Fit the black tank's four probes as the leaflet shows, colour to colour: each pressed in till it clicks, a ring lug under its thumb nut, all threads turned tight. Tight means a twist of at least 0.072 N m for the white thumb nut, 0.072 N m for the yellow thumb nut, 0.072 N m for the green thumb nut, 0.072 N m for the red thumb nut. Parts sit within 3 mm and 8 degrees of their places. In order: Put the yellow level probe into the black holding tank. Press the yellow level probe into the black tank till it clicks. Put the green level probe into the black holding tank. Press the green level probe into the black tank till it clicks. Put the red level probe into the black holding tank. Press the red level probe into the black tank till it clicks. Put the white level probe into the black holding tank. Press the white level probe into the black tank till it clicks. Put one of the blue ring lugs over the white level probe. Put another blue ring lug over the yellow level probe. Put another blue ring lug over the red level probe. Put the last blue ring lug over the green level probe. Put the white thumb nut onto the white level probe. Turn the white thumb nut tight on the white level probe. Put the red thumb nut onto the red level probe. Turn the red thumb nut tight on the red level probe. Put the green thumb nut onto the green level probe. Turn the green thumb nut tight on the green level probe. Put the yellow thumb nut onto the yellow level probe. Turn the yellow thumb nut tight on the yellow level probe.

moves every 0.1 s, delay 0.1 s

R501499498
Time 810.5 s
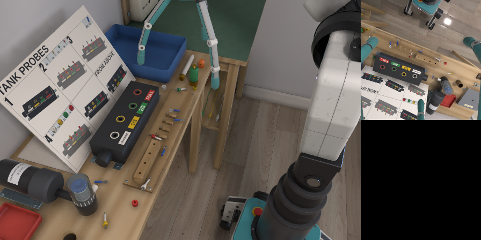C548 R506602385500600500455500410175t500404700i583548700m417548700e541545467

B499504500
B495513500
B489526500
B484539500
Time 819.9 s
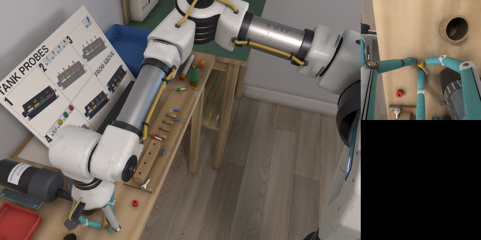C548 R458684332500600501430499572023t500482699i515509699m484509700e512585401

Ri501501500
hold
Rt500505500i496498500m505497500
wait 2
Rt500505500i496497500m504497500
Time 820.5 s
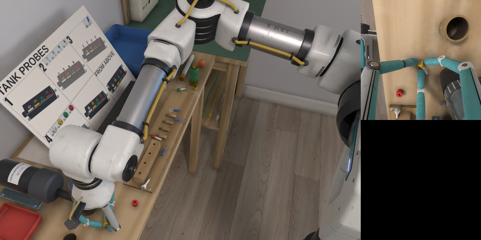C548 R458684332500600501430499572015t500486699i512507699m488507699e512585401

Ri496498500m504498500
Rt500505500i496497500m504498500
Rt500499500i500499500m505498500
Rt500504498i495496498m505498498
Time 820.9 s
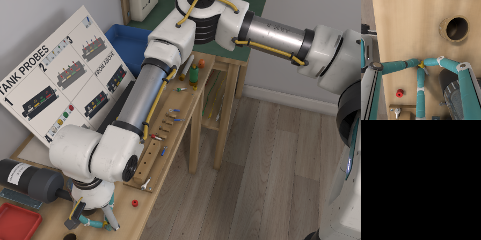C548 R458684332500600501430499572011t500489700i511507700m490505700e512585401

R501502499t500508497i489493496m509495496
Rt500511496i487492494m512494494
R501499498m510494496
R502496499i488492495
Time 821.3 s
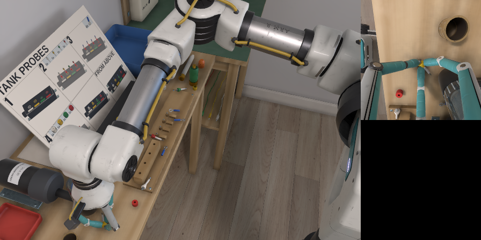C548 R458685332500600501430499572007t500490699i510506699m493504698e512585401

R501492499
R501486499t500505498i492494497m505496498
R501481499
R501478499
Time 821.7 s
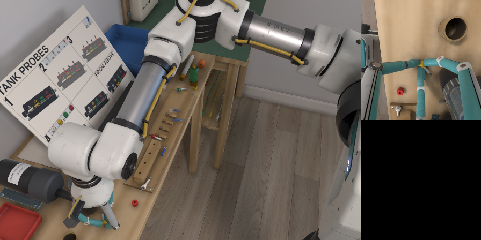C548 R458681332500600501430500572008t500489699i510506699m492504699e513584401

R500480499t500506498
hold
hold
Rm505499499
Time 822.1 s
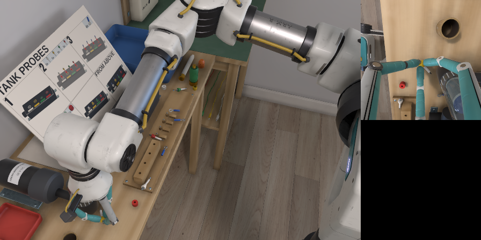C548 R458677332500600501430499572006t500490698i510506699m493502698e513581402

hold
Rt500506499i491493497m505500499
R502497499t500507498i490492496
R509486502499501500500m505499498
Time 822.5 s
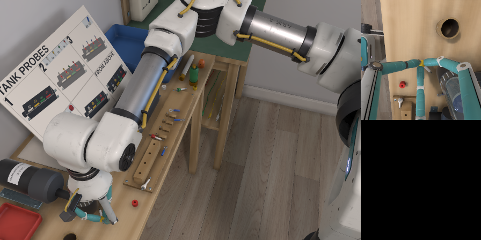C548 R458676332500600501430500572006t500491699i510506699m494503698e513581402

R518472506i489491495e512481517
R528457514498502501500m506499498e521470528
R534449521497504502500
R531456530491510504500t500507498i488490495
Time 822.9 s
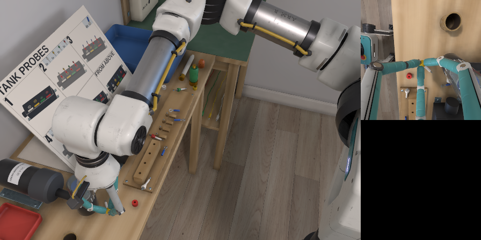C548 R465665335498600499432500573006t500491699i511506699m494503698e519573410

R523469538486516505500m507498498
R514484546481521506500
R508492549479523506500
R505497551478523505500t500508497
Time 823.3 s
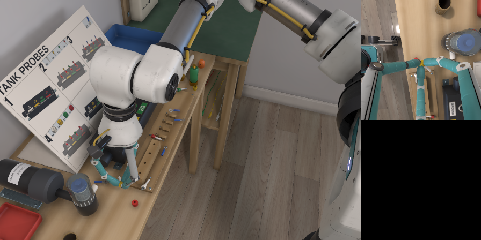C548 R471657348489598482448510585005t500491699i511506699m495503698e536573432

R503500551477523503500e565529560
R501501552476522502500
R501502552476522501500
R499502552475521500500m506499498
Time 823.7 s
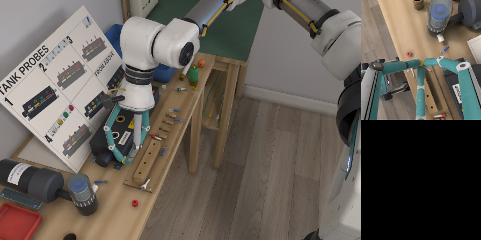C548 R470657364479589460469533589005t500491698i511506700m495503698e557583450

R496502553476520500500
R489504558478517499500
R482505564481514499500e533525513
R476506565483511498500e519521507
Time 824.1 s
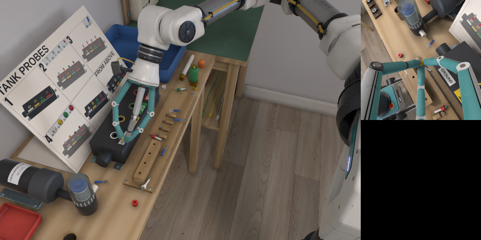C548 R467658382470577444488555583005t500491698i511506700m495503698e573593458

R474506561485510498500t501507498i487490494m505499498
R478508549489507499500
R484510536493505499500
R491508521
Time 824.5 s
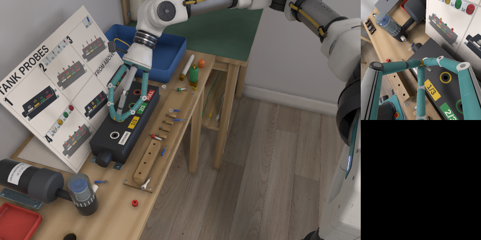C548 R459660399466569436496567574005t500491699i511506699m495503698e575599458

Rt501507498m504500499
R499501502500501500500
hold
hold
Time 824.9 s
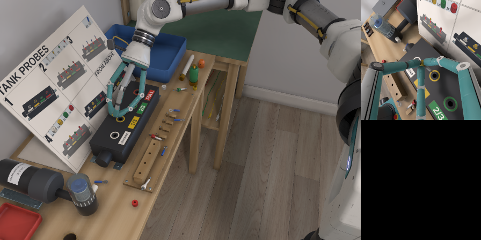C548 R458661402465568436497568574005t500491699i511506699m495504698e574600458

hold
R502502502495502499500
R504504506491505498500
R504508508491505498500
R504509507494504499500
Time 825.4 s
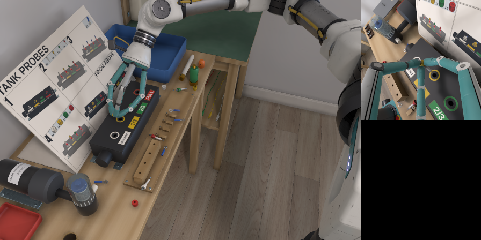C548 R459662403464565433500572570005t500491699i511506699m495504698e576602459

R503510505497502500500
R503511504
R504510504t501507497i487489493
R504507505
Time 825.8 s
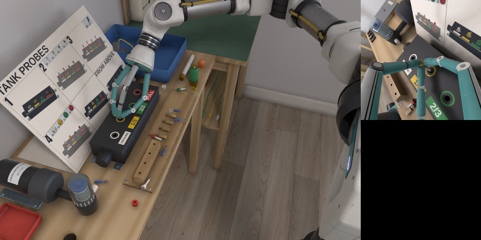C548 R460666405462562431502575567005t500491699i511506699m495504698e578605459

R505503506
R505501507
R504500506502500499500
R502499503505500497500
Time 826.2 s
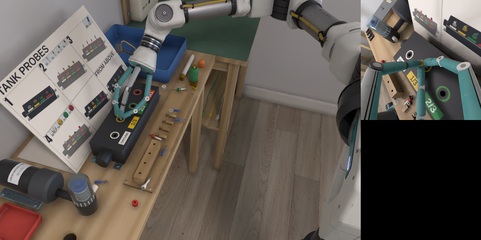C548 R461667407462562431502575567005t500491698i510506699m496504698e579605459

R500498498509500495500
R498497495513500493500t501505499i490492496m498499500e485481497
R498497494514500492500
R498497494513500493500
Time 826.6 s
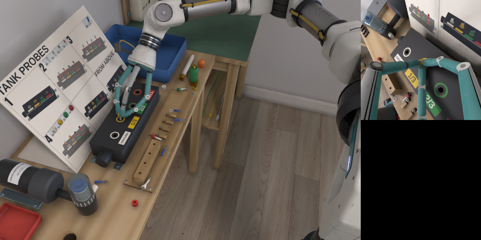C548 R461668408466571438506568573005t500490699i509506699m496504698e575600459

R499498496509500495500t500504499i493494497m502498499
Rt500503499i495495498m501499499
Rt500504499
R501499499501500500500m499500500
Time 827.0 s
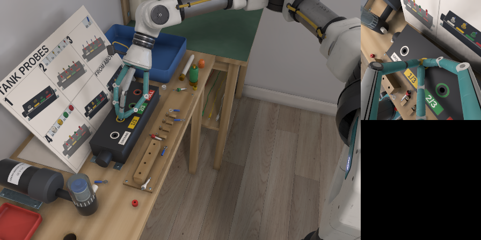C548 R461668407470578445509560579005t500490699i509506699m496503698e573597458

Rm500499500
Ri495495498
Rt500502499i498497499m501500500
Rt500499500i499500500m500501500
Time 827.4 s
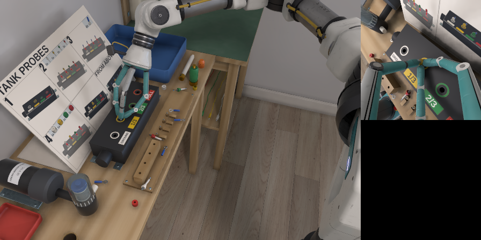C548 R461668407470578445509560580005t500490699i509506699m495502698e573597458

Ri501500500m499501500
Rt500498500i501501500m498501500
Rt500498500i502501500m497501500
Rt500497500i503501500m497502500
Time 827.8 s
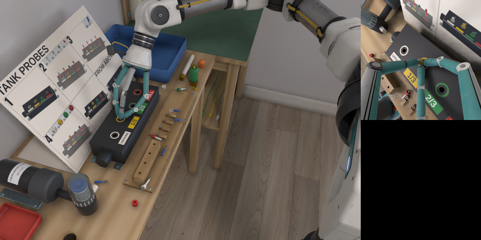C548 R461668407470578445509560580008t500488699i510507699m494504698e573597458

Rt500495500i505502500m493504501
Rm493504501
Rt500497500m494503501
Rm496502501
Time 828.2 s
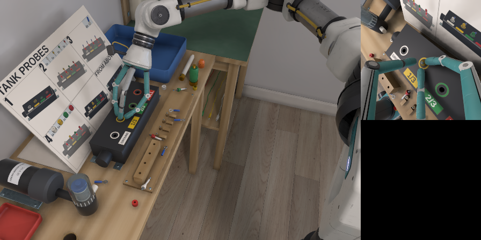C548 R461668407470578445509560580020t500482699i515509699m487507698e573597458

R500498498503500499500m496503501
R498498496508500496500m496503502
R496497494514500493500m496503502
R494497492520500489500m496504502
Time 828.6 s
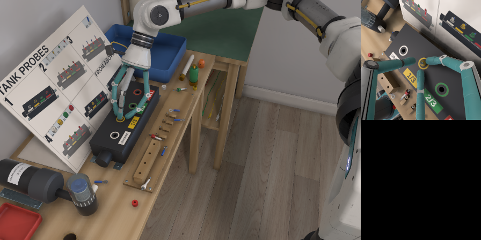C548 R461668407473583450511554583022t500482699i515509699m486507699e570595457

R494497490524500487500m496504502
R494498490526500486500e453469475
R495499491527500486500m497504501
R496499492527500487500m497504501
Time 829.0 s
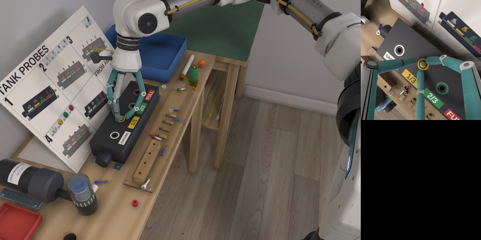C548 R459668406487596474517528595023t500482699i515509699m484508699e556585450

R497500494524500488500
R497500495519500490500
R498499496513500493500
Rm499502501
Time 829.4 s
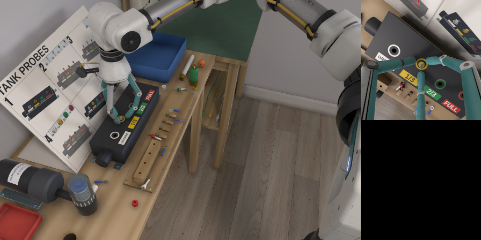C548 R459669406499600497519503598025t500482699i515509699m482511700e544580441

R501498499504500499500m500501501
R501499499m502498500
hold
Rm502498499
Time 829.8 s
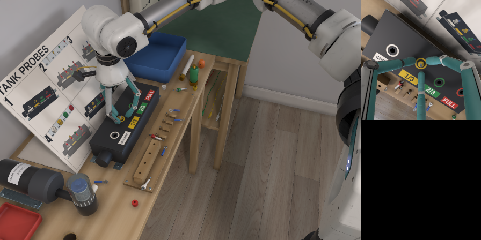C548 R459669406500600500519500598024t500482699i515509699m483510700e543579440

Rm501499499
hold
Rt500505500i496498500m505497500
Rm504497500
Rt500505500i496498500m504497500
Rt500505500i496497500m505497500
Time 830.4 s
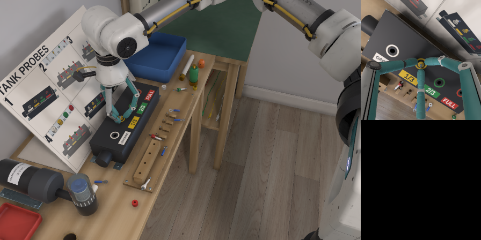C548 R459669406500600500519500598014t500487699i512507699m488507700e543579440

Rt500505500i496497500
Rt500505500i496497500m505497500
Rt500505500i496498500m501499500
Rt500503499i495497498m505497498
Rt500506497i491495496m510494496
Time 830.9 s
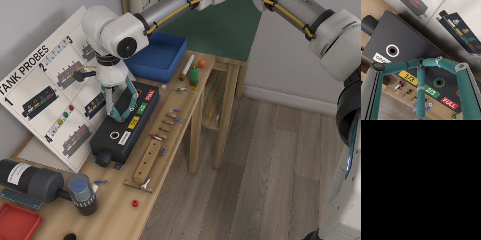C548 R459669406500600500519500598006t500492700i508505700m491505700e543579440

Rm509495496
Rt500507497i491495496m510494496
Rt500508498i489494496m511494496
R501501498t500509497i488493495m513493495
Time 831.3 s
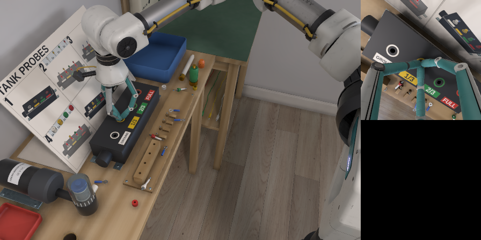C548 R459669406500600500519500598001t500494698i507503699m494503699e543579440

Rt500509497i486493494m514492494
Rt500510496i484491493m516491493
hold
Rt500511496i482490492m518490492
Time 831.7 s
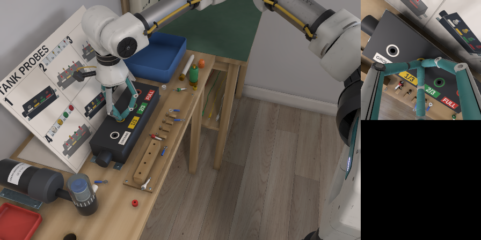C548 R459669406500600500519500598000t500495698i507504699m494504699e543579440

hold
hold
R500503499
R500505499
R500507499
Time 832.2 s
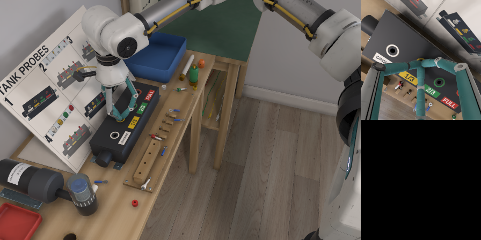C548 R459669406500600500519500598000t500495698i507504699m494503699e543579440

R500508499
hold
hold
R500505499
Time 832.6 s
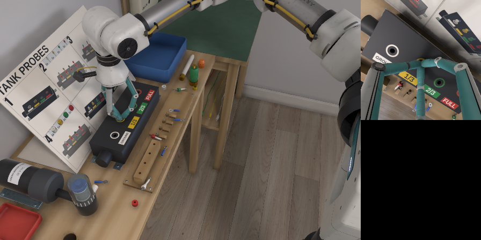C548 R459669406500600501519500598000t500495698i506503699m494503699e543579440

R500502499
R500499499
R500496498
hold
R501496498
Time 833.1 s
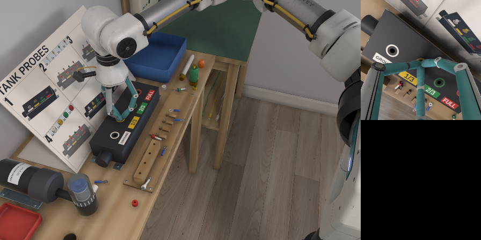C548 R459669406500600500519500598000t500495698i506503699m494503699e543579440

hold
hold
R500492499t500509497i487493495m513492495
R500487499t500503499i496497498m504497498e502492499
